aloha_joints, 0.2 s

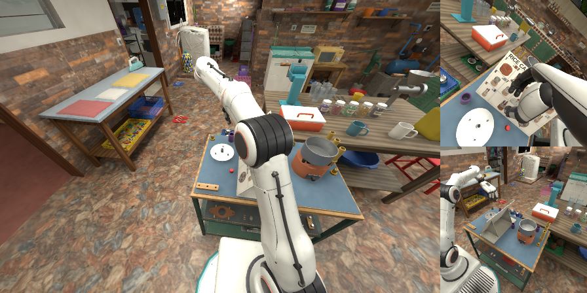R joints -28 34 59 -78 122 66, 675 170 277, 1 -1 -100, 16 -99 1, 38, tips 21 37 177, 33 96 178, 9 96 178, -14 57 94, -31 55 85. Torso joints 420. Base. Camera 23 168 730, 70 9 -71, 13 -99 0
[-0.485, 0.596, 1.032, -1.359, 2.123, 1.144, 0.28, 0.021, 0.037, 0.177, 0.033, 0.096, 0.178, 0.009, 0.096, 0.178, -0.014, 0.057, 0.094, -0.031, 0.055, 0.085, 0.420, 0.000, 0.000, 0.000]

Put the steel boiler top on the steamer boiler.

[-0.522, 0.662, 1.004, -1.330, 2.105, 1.208, 0.28, 0.021, 0.037, 0.176, 0.033, 0.096, 0.178, 0.009, 0.096, 0.178, -0.014, 0.057, 0.094, -0.030, 0.056, 0.085, 0.420, 0.000, 0.000, 0.000]
